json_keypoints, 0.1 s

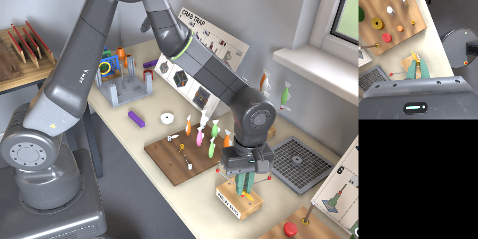R 504 -204 907, -2 -12 -99, -99 16 0, 10. Base. Camera 168 -626 1548, 28 72 -64, 93 -36 1
{"arm": {"points": [506.4, -190.3, 1025.8, 519.1, -206.5, 906.7, 489.1, -201.7, 906.7]}, "base": [0.0, 0.0, 0.000]}

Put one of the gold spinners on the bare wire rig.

{"arm": {"points": [506.1, -190.1, 1025.9, 526.5, -207.5, 906.8, 481.7, -200.4, 906.7]}, "base": [0.0, -0.1, 0.000]}
